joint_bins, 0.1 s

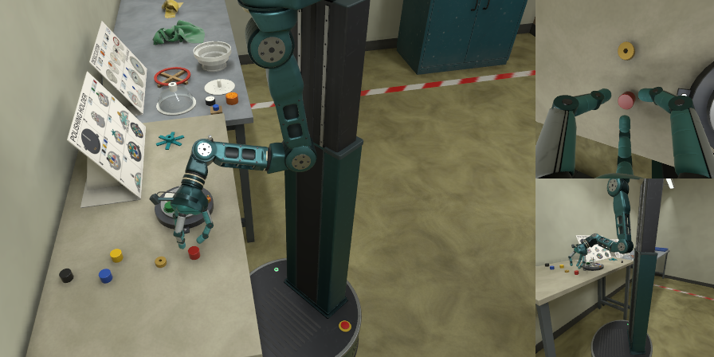R joints 37 -18 122 54 -75 113, 366 -53 65, 32 13 -94, -82 -46 -35, 47, tips 0 -32 152, 28 16 153, -27 16 152. Torso joints 779. Base. Camera 761 757 1018, -50 -57 -65, -73 68 -4

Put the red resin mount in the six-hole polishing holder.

126 127 126 130 132 128 81 128 128 128 128 128 128 128 128 128 128 128 128 128
